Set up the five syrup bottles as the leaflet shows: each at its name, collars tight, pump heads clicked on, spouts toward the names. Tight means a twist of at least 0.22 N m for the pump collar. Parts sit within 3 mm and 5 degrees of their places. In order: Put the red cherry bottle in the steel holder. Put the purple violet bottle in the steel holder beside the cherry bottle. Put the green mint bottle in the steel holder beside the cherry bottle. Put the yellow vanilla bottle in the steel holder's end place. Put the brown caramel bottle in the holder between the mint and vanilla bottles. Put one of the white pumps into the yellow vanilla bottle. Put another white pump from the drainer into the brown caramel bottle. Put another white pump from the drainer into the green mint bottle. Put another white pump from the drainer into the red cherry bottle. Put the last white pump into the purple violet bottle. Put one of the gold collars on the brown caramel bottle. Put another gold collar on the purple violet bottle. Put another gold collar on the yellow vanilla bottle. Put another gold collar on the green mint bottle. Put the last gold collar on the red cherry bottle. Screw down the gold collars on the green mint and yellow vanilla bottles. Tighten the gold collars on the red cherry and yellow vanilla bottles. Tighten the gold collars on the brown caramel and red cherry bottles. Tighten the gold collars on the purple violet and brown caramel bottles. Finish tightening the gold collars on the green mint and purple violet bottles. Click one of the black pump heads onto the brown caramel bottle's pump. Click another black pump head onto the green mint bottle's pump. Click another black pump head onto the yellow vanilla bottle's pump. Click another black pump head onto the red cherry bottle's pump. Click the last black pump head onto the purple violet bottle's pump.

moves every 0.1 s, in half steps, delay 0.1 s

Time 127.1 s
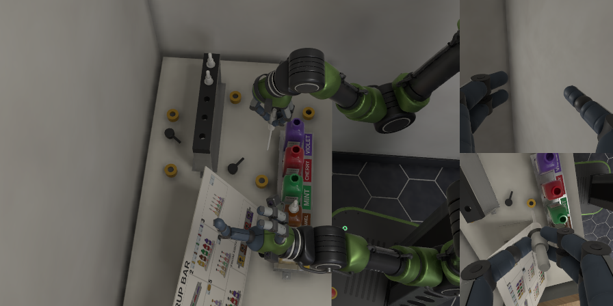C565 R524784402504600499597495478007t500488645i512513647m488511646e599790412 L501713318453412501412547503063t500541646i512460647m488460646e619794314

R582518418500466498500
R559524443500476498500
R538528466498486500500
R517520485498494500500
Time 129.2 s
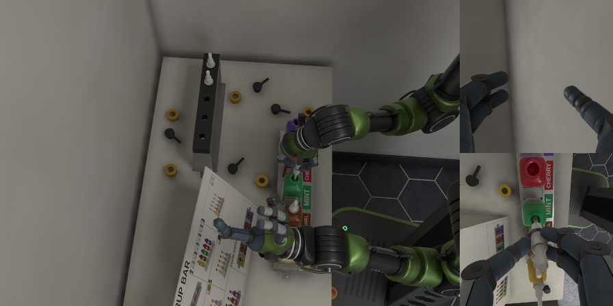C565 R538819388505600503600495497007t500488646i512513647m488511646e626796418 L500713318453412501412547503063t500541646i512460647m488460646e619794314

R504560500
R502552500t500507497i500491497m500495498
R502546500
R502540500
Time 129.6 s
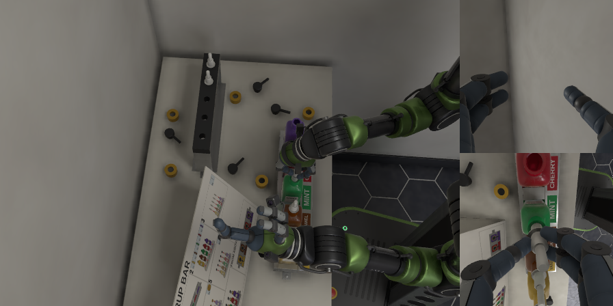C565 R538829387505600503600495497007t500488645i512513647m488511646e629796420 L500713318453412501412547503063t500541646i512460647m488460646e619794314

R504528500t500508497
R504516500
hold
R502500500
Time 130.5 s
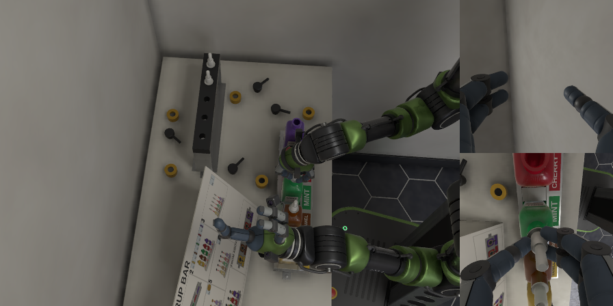C565 R538834387505600503600495497009t500487646i512513647m488511646e630796420 L500713318453412501412547503063t500541646i512460647m488460646e619794314

Rt500498500i500503500m500503500
Rt500497500i500504500m500504500
Rt500492500i500507500m500508500
Rt500494500
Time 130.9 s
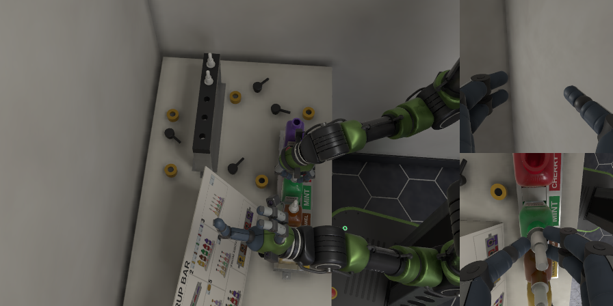C565 R538834387505600503600495497017t500483646i512518647m488516647e630796420 L500713318453412501412547503063t500541646i512460647m488460646e619794314

Rt500496500i500503499
hold
hold
R502492500
R502482500
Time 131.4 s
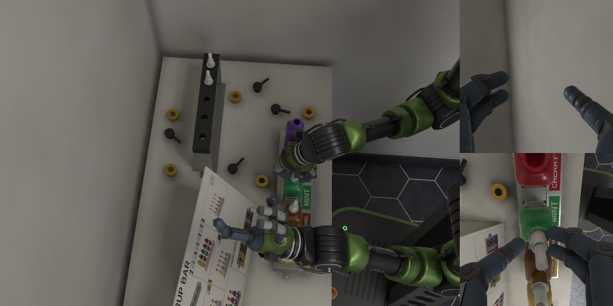C565 R538834388505600503600495497025t500479646i512521646m488520647e630796420 L500713318453412501412547503063t500541646i512460647m488460646e619794314

R502458500
R502430500
R498406506500502498500
R491394516500506498500
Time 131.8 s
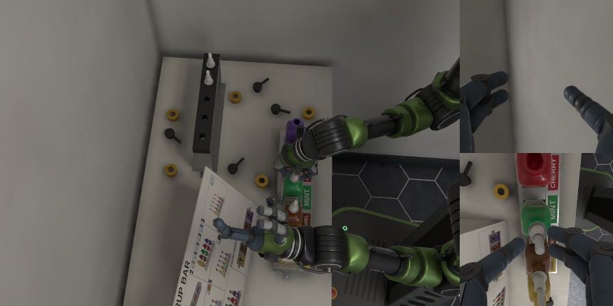C565 R538824388505600503600496497025t500479646i512521646m488520647e627796419 L501713318453412501412547503063t500541646i512460647m488460646e619794314

R476404533500514496500
R461428554498524494500
R445458576498532492500
R432480593498540492500
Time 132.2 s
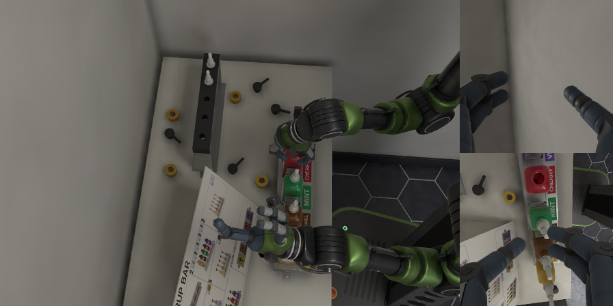C565 R532811395508600501599493485025t500479646i512521646m488520647e617795416 L501713318453412501412547503063t500541646i512460647m488460646e619794314

R423494603498542490500
R419500608496542492500
R419502608496540492500
R419502608496536496500
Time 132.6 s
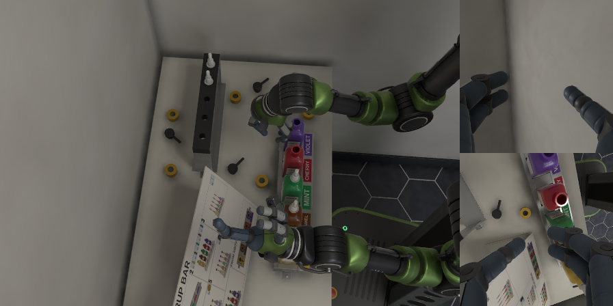C565 R518811412513599496592486462025t500479646i512521646m488520647e604792417 L500713318453412501412547503063t500541646i512460647m488460646e619794314

R421502609498530498500
R419502608500526502500
R421504607502520504500
R421504607504516506500
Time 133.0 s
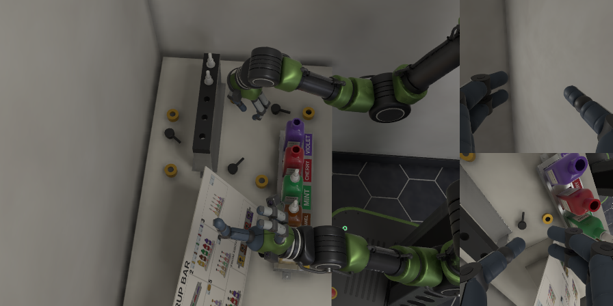C565 R504812431513599492584485448025t500479646i512521646m488520647e591787422 L500713318453412501412547503063t500541646i512460647m488460646e619794314

R421506607506510508500
R421508609506506510500
R423512609506504510500
R425518609506504510500
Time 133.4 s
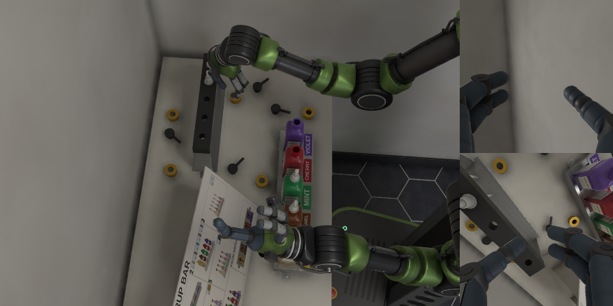C565 R491813449509599494582489443025t500479646i512521646m488520647e582782429 L500713318453412501412547503063t500541646i512460647m488460646e619794314

R431524603506506510500
R440532595506506508500
R454534578504506506500
R470532553
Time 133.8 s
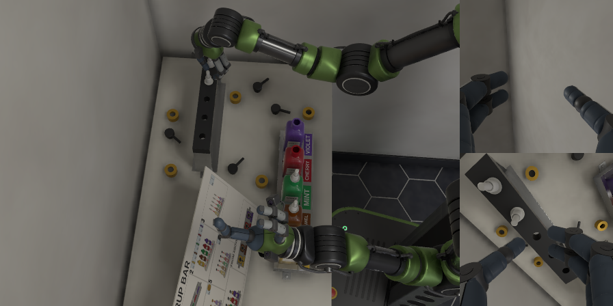C565 R480818465506600496580493440025t500479646i512521646m488520647e574775436 L500713318453412501412547503063t500541646i512460647m488460646e619794314

R485524527
hold
R500504502
hold
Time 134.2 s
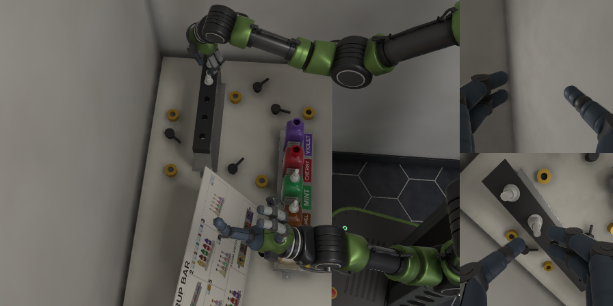C565 R477821469505600496580494440025t500479646i512521646m488520647e572774437 L501713318453412501412547503063t500541646i512460647m488460646e619794314

hold
hold
R502508498500502500500
R500520496
R500538496502502500500
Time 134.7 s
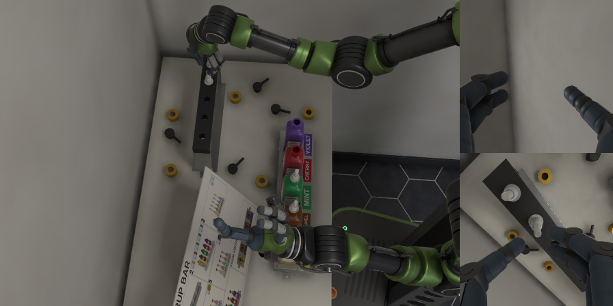C565 R477822469504600497579494439025t500479646i512521646m488520647e572774437 L501713318453412501412547503063t500541646i512460647m488460646e619794314

R500552498
R502562498
R502562500
R504552500
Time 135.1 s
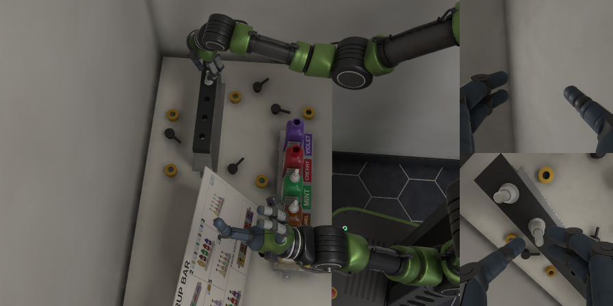C565 R477831469505600497579495439025t500479646i512521646m488520647e572774437 L501713318453412501412547503063t500541646i512460647m488460646e619794314

R502538500
R502522498
R502510498
hold
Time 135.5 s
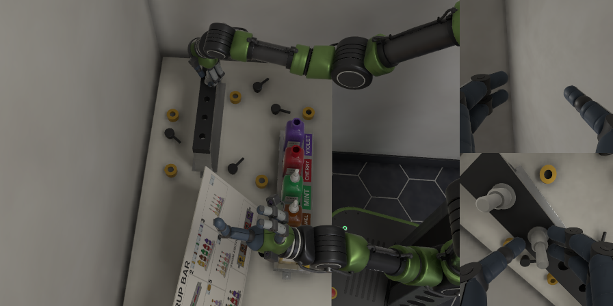C565 R477838469505600497579495439025t500479646i512521646m488520647e572774437 L501713318453412501412547503063t500541646i512460647m488460646e619794314

hold
hold
Rt500505500i500496500m500496500
Rt500506500m500495500
Ri500495500m500495500
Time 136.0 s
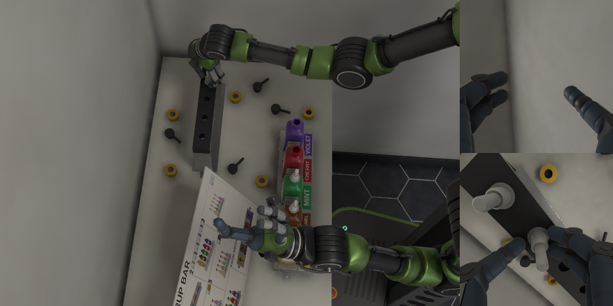C565 R477838469504600497579495439021t500481646i512519646m488519647e572774437 L501713318453412501412547503063t500541646i512460647m488460646e619794314

Rt500506500i500495500m500495500
Rt500506500i500495500m500495500
Rt500506500i500495500m500495500
Rt500500499i500500499m500495500
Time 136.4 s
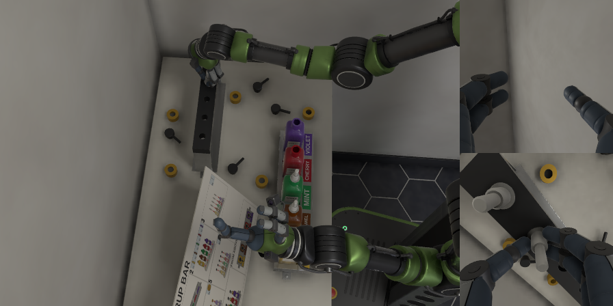C565 R477838469504600497579495439010t500487646i512515647m488513647e572774437 L501713318453412501412547503063t500541646i512460647m488460646e619794314

Rt500504498i500497499m500498499
Rt500508497i500494498m500496498
Rt500510496i500493498m500496498
R502496500m500495498
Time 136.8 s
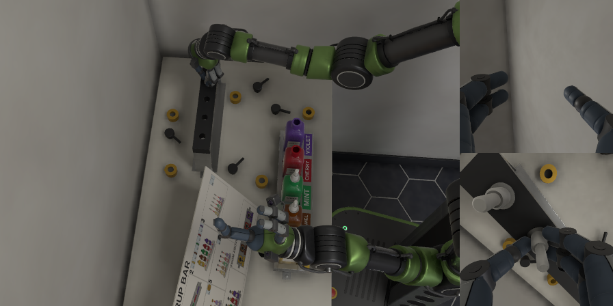C565 R477838469504600497579495439008t500488646i512515647m488512647e572774437 L501713318453412501412547503063t500541646i512460647m488460646e619794314

R502486500t500508497
R502470500i500492497
R502440500
R502412500
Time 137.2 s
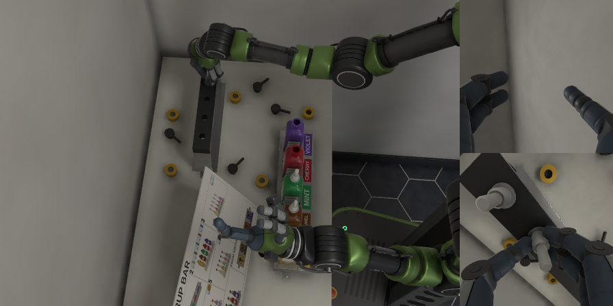C565 R477835469504600497579495439008t500488645i512515647m488512647e572774437 L501713318453412501412547503063t500541646i512460647m488460646e619794314

R502388500
R504372500
R502364498t500509496i500491497m500493497
R502362498t500510496
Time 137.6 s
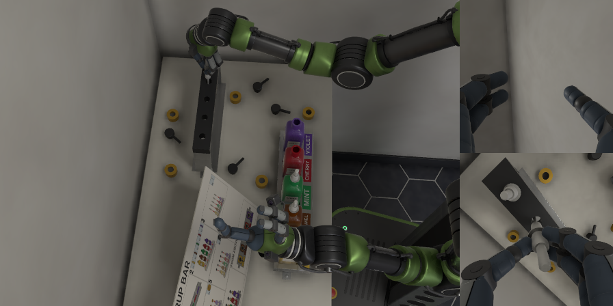C565 R477817469504600498579496439008t500488645i512515647m488512647e571773437 L501713318453412501412547503063t500541646i512460647m488460646e619794314

R502370498t500511496i500490497m500492497
R508382494
R523396477498498500500t500510496i500490496
R542410456t500509496m500494497
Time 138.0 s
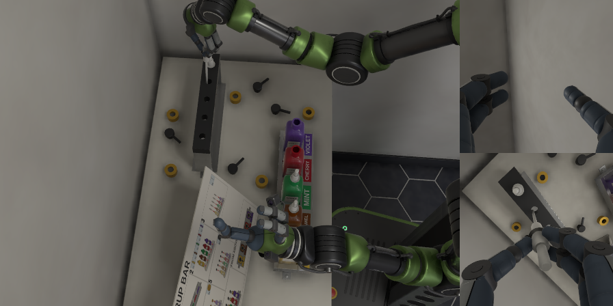C565 R477796468504600498579496439007t500489645i512515647m488511646e568769438 L500713318453412501412547503063t500541646i512460647m488460646e619794314

R565430435498496498500t500510496m500493497
R582450420
R594470408498496496500
R598484404498494496500
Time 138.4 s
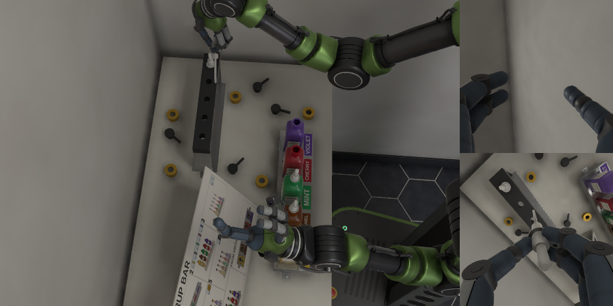C565 R488784458504600497580495440007t500489645i512515647m488511646e572775433 L501713318453412501412547503063t500541646i512460647m488460646e619794314

R600494404498492496500
R602500407498488496500
R602504405498484498500
R602506405500480498500
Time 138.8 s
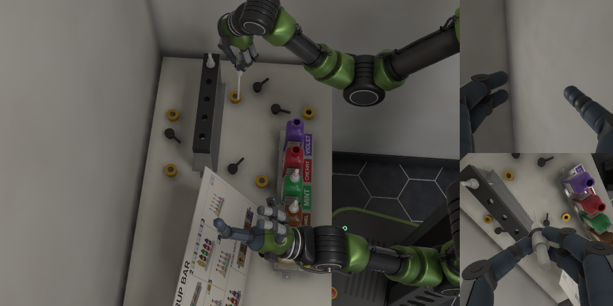C565 R504783442505600497583494445007t500489645i512515647m488511646e583783426 L501713318453412501412547503063t500541646i512460647m488460646e619794314

R604506405500476500500
R604506407500474500500
R606506407500470500500
R604508409500470500500
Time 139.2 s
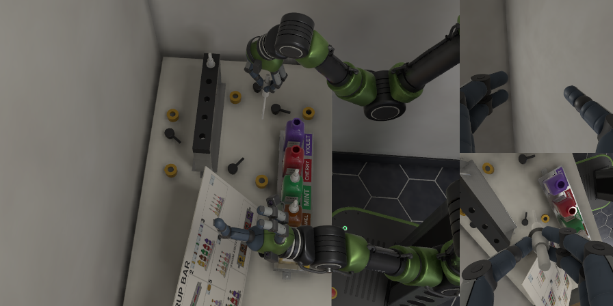C565 R521784426505600498590495456007t500489645i512515647m488511646e596789420 L501713318453412501412547503063t500541646i512460647m488460646e619794314

R598514416500470500500
R585522428500474500500
R562528449500480500500
R540528468498488500500
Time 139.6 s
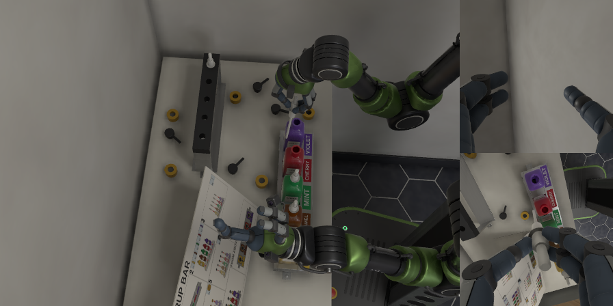C565 R537786412504600499596496472007t500489645i512515647m488511646e610794417 L501713318453412501412547503063t500541646i512460647m488460646e619794314

R519520487498494500500t500507497i500492497m500496498
Rm500496499
hold
hold
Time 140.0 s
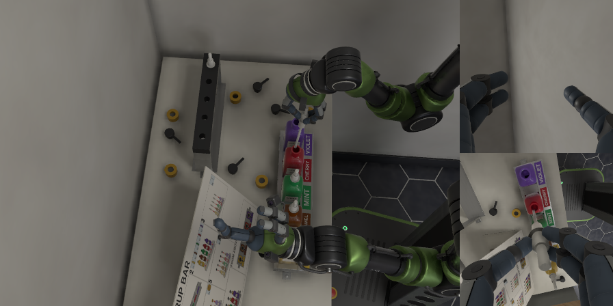C565 R540789410504600499597496476007t500489645i512515647m488511646e614794417 L500713318453412501412547503063t500541646i512460647m488460646e619794314

hold
hold
R508508498
R512520499
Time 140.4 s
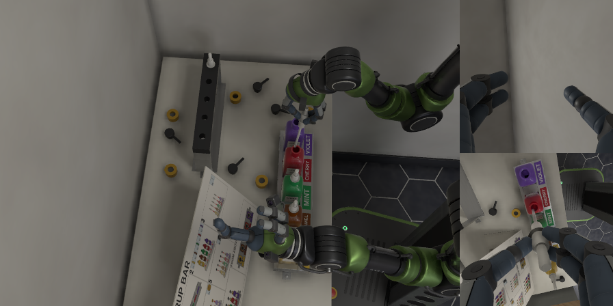C565 R540790410504600499597495476007t500489645i512515647m488511646e614795417 L501713318453412501412547503063t500541646i512460647m488460646e619794314

R512536501
R506550500
R502572500500500498500
R498590500
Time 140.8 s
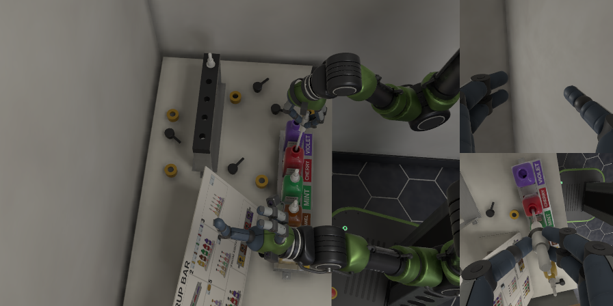C565 R541797409505600499597495476007t500489645i512515647m488511646e621796419 L501713318453412501412547503063t500541646i512460647m488460646e619794314

R496602500500500496500
R496606500
R498604500500500496500t500508497i500490497m500494498
R498596498t500509496i500489496m500493497
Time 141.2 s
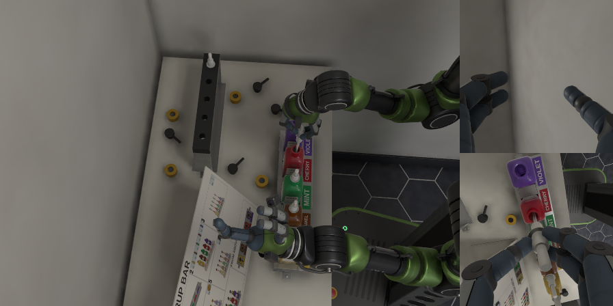C565 R540815409508600499597492476007t500489645i512515647m488511646e629796420 L500713318453412501412547503063t500541646i512460647m488460646e619794314

R500580500t500510496
R502564500
R504554500
R502548500t500506498i500491497m500496499
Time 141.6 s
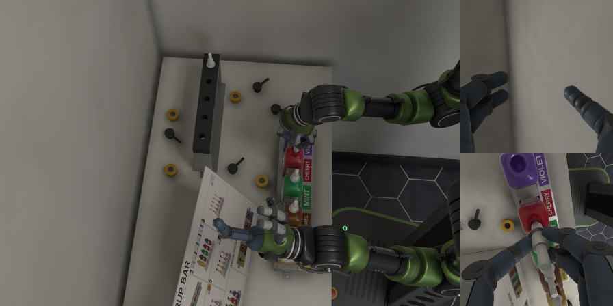C565 R540827409508600499597492476007t500489645i512515647m488511646e633796421 L500713318453412501412547503063t500541646i512460647m488460646e619794314

R502544500
R502536500
R502522500t500507497i500492497
R502510500
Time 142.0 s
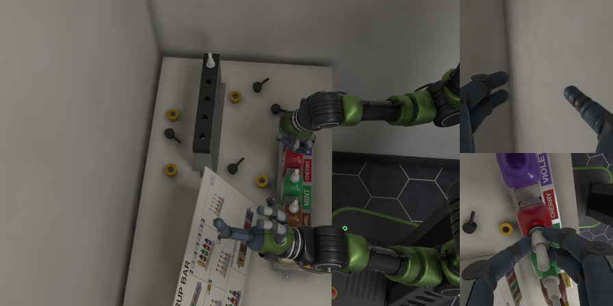C565 R540834409508600499597492476007t500488646i512515647m488511646e635796421 L500713318453412501412547503063t500541646i512460647m488460646e619794314

hold
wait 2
Rt500504499i500496499m500498499
Rt500500501i500499500m500499500
Rt500498500i500501500m500502500
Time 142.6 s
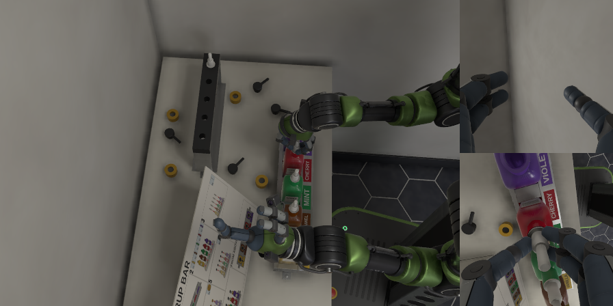C565 R539835409508600499597492476008t500488646i512515647m488511646e635796421 L500713318453412501412547503063t500541646i512460647m488460646e619794314

Rt500497500i500503500m500503500
Rt500496499i500504500m500504500
Rt500492500i500508500m500508500
Ri500505500
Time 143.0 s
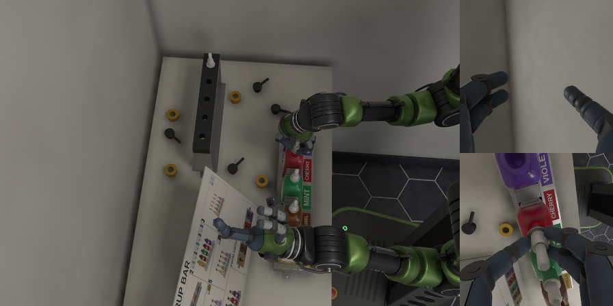C565 R539835409508600499597492476015t500484646i512518647m488514647e635796421 L500713318453412501412547503063t500541646i512460647m488460646e619794314

Rt500496500i500501500
hold
hold
R502492500
R502480500
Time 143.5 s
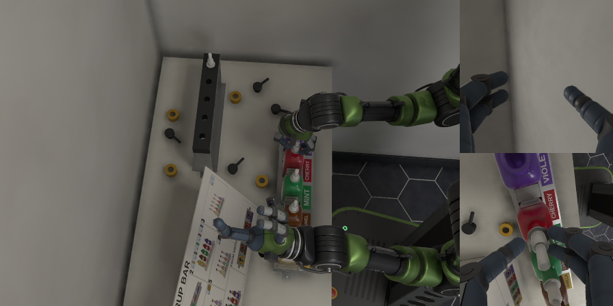C565 R539834409508600499597492476025t500479646i512521647m488520647e635796421 L500713318453412501412547503063t500541646i512460647m488460646e619794314

R502454500
R502424500
R498402506500502500500
R489394518500508498500
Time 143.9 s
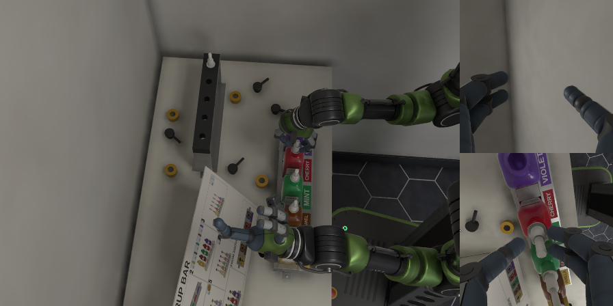C565 R539826409508600499597492476025t500479646i512521647m488520647e632796421 L501713318453412501412547503063t500541646i512460647m488460646e619794314

R472410537500516496500
R453438560498524496500
R436468583498532494500
R423488599498538494500
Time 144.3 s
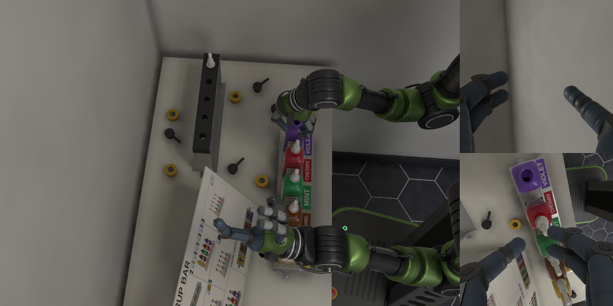C565 R534812416509600498594491466025t500479646i512521647m488520647e619795420 L501713318453412501412547503063t500541646i512460647m488460646e619794314

R417496608498540494500
R415500610498536496500
R415502612498532498500
R415504612500526500500
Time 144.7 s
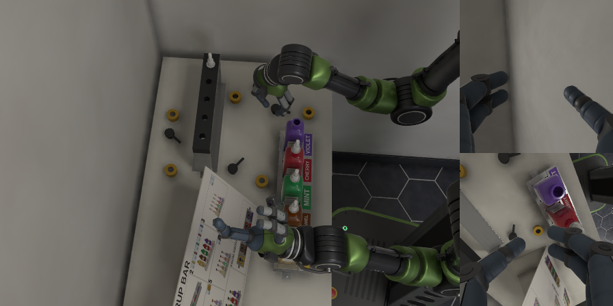C565 R520812434512599493584486447025t500479646i512521647m488520647e603792423 L500713318453412501412547503063t500541646i512460647m488460646e619794314

R415504612502522502500
R415504610504514504500
R415506610504510506500
R415508608506504508500
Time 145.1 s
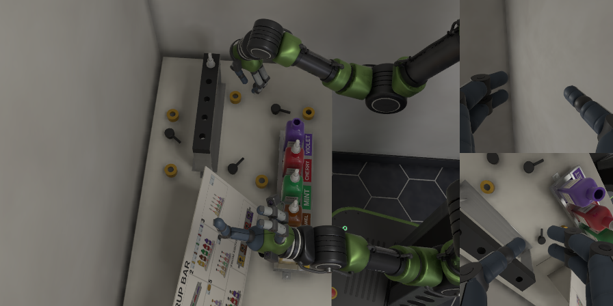C565 R505813453511599492577486437025t500479646i512521647m488520647e590786430 L501713318453412501412547503063t500541646i512460647m488460646e619794314

R415512608506502508500
R413516606508498510500
R417522602
R422528595506500508500
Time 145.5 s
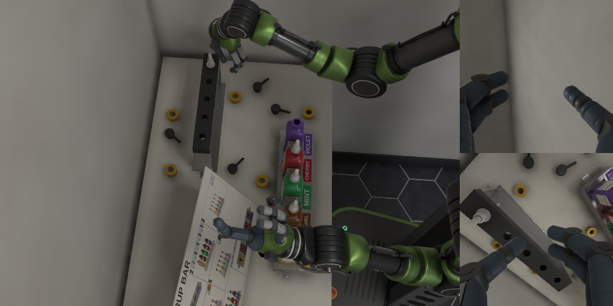C565 R490815471507600495576491436025t500479646i512521647m488520647e578778438 L501713318453412501412547503063t500541646i512460647m488460646e619794314

R436530577
R456530552
R475524527
R490514508502500502500
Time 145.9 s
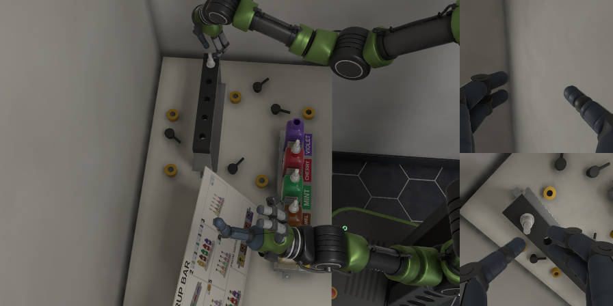C565 R480820484505600496576493435025t500479646i512521647m488520647e571770444 L500713318453412501412547503063t500541646i512460647m488460646e619794314

hold
R502500498
hold
hold
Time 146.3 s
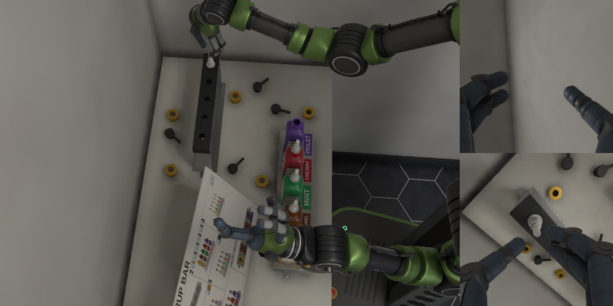C565 R479821484505600496576494435025t500479646i512521647m488520647e570770444 L501713318453412501412547503063t500541646i512460647m488460646e619794314

R502508498500502502500t500498500i500501500m500502500
R500520498
R500538498
R500552500
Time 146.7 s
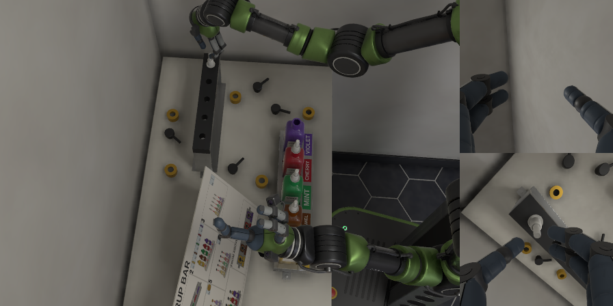C565 R479824484504600496576495435028t500477646i512521647m488522647e571770444 L501713318453412501412547503063t500541646i512460647m488460646e619794314

R502562500
R504564500
R504554498
R504538498
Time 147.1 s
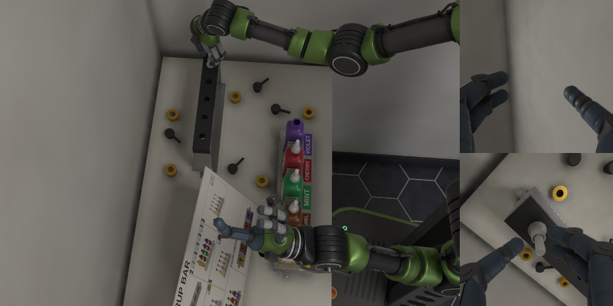C565 R479835484504600496576494435028t500477646i512522647m488522647e570770444 L501713318453412501412547503063t500541646i512460647m488460646e619794314

R502520498
hold
hold
hold
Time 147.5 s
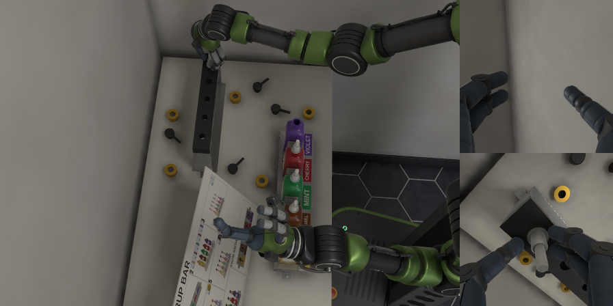C565 R479838484504600496576495435028t500477646i512522647m488522647e570770444 L501713318453412501412547503063t500541646i512460647m488460646e619794314

Rt500505500i500495500m500496500
Rt500506500i500494500m500495500
Rt500506500i500494500m500495500
Rt500506500i500494500m500495500
Rt500506500i500494500m500495500
